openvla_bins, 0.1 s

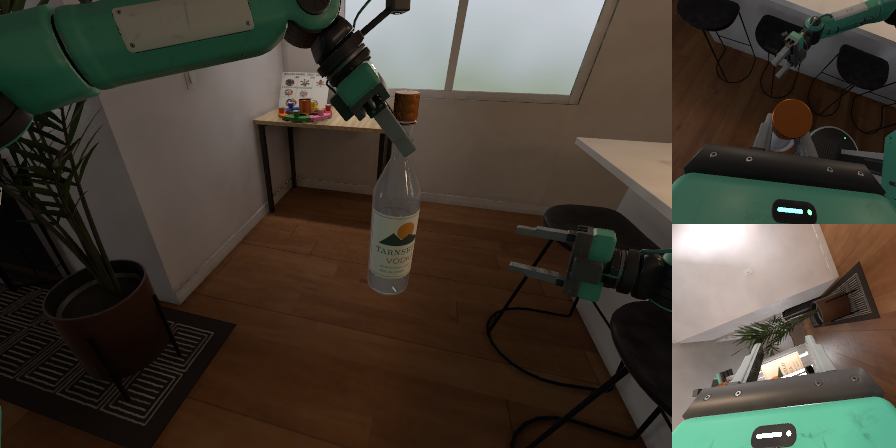R 335 46 560, -79 -19 58, 1 95 32, 62. L 99 -118 444, 65 67 36, -9 53 -85, 28. Base. Head 17 32. Camera 1344, 0 -85 -53

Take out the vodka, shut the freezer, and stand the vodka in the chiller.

128 128 127 128 128 128 144 128 128 127 128 128 128 0 150 129 128 128 128
